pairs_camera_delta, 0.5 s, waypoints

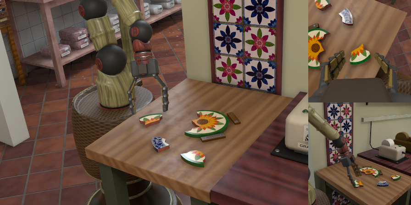R -17 25 1528, 11 99 5, -98 10 18, 102. Camera 740, -11 -89 -44

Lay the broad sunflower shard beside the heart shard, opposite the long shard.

position x=+2 y=+18 z=+9 rotation rx=-0.1 ry=+0.1 rz=+0.8
